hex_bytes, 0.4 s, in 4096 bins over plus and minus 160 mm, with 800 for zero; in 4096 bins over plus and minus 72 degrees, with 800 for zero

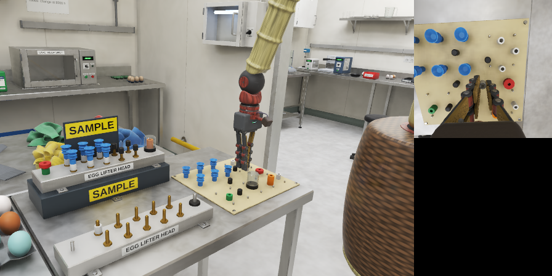R 148 410 1016, 0 100 0, 76 0 65, 13. Base. Camera 1319, 1 31 95, 100 -5 0

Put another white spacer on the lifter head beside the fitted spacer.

72C3BA6F3800800800FFE800800800
